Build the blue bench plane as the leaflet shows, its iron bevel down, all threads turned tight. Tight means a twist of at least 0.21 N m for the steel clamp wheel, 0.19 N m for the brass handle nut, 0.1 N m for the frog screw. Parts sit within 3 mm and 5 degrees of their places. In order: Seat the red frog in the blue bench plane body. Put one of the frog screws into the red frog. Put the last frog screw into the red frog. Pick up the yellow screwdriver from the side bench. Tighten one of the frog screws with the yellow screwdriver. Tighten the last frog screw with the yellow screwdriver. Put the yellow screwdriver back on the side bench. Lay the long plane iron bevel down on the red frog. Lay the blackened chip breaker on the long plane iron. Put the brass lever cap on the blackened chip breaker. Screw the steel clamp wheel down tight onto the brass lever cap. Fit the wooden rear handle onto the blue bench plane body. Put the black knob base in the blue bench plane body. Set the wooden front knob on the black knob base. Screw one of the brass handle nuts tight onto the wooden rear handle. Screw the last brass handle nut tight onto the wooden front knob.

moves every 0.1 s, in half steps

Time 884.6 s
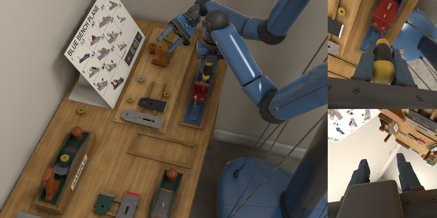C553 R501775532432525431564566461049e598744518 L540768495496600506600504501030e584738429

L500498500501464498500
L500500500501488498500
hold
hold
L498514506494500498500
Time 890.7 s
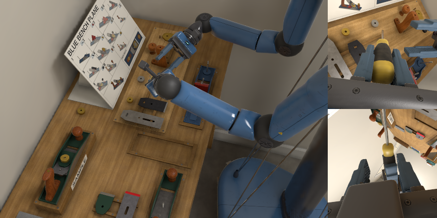C553 R501771502432525431564566461049e610746506 L493772486480566572577465553030e578741411

R505492474 L479492488513478488500
L494496498
L500500500
hold
R499502497 L500500500500500500500
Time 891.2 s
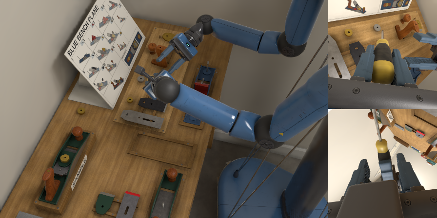C553 R501771500432525431564566461049e612746505 L492771485478564573573461556030e578741410

R487506484
R473508471
R465512463
R462514460
R463512463
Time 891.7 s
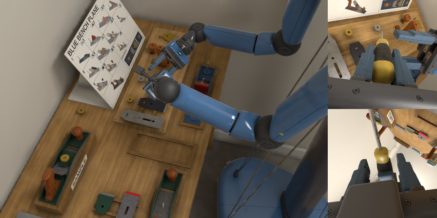C553 R492774491432525431564566461049e608746507 L492771485478564573572461557030e578741410

R470510467
R482506480
hold
hold
R504500501498500499473
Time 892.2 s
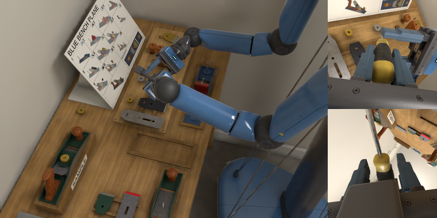C553 R489775488432525431564566461049e605746507 L492771485478564573573461556030e578741410

R502500501
hold
hold
hold
hold
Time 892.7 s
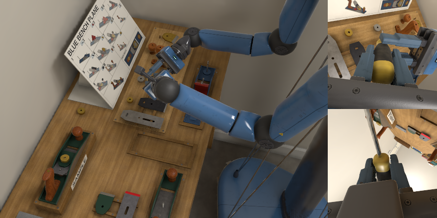C553 R489775488432525431564566461028e605746507 L492771485478564573573461556030e578741410

hold
hold
R500498500502500501493
R500498500502500501504
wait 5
R500500500
hold
hold
L503500499500500500520
